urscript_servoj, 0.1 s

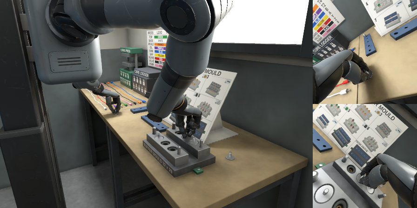R joints 62 79 -117 135 -15 -45 107, 398 -139 73, 6 6 -100, 94 34 8, 1, tips 17 36 124, 24 58 126, 6 49 123, -14 43 56. L joints 16 106 -107 130 -54 -54 155, 230 370 22, 10 0 -99, -94 -33 -9, 3, tips 17 -38 124, 25 -58 125, 6 -55 125, -13 -40 67. Torso joints 711. Base. Camera 56 -765 409, 33 89 -30, 94 -35 -3
servoj([1.0825, 1.3852, -2.0388, 2.3568, -0.2651, -0.7887, 1.8657]) # right
rq_move(252) # right
set_thumb([0.017, 0.036, 0.124]) # right
set_index([0.024, 0.058, 0.126]) # right
set_middle([0.006, 0.049, 0.123]) # right
set_ring([-0.014, 0.043, 0.056]) # right
servoj([0.2857, 1.8583, -1.8749, 2.2755, -0.9499, -0.9472, 2.7030]) # left
rq_move(248) # left
set_thumb([0.017, -0.038, 0.124]) # left
set_index([0.025, -0.058, 0.125]) # left
set_middle([0.006, -0.055, 0.125]) # left
set_ring([-0.013, -0.040, 0.067]) # left
set_torso([0.711])
set_base([0.000, 0.000, 0.0000])

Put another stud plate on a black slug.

servoj([1.0849, 1.3897, -2.0391, 2.3611, -0.2626, -0.7879, 1.8628]) # right
rq_move(232) # right
set_thumb([0.018, 0.031, 0.123]) # right
set_index([0.025, 0.063, 0.125]) # right
set_middle([0.006, 0.057, 0.123]) # right
set_ring([-0.013, 0.042, 0.058]) # right
servoj([0.2851, 1.8585, -1.8741, 2.2756, -0.9501, -0.9465, 2.7033]) # left
rq_move(255) # left
set_thumb([0.017, -0.041, 0.124]) # left
set_index([0.025, -0.055, 0.125]) # left
set_middle([0.006, -0.053, 0.124]) # left
set_ring([-0.013, -0.041, 0.067]) # left
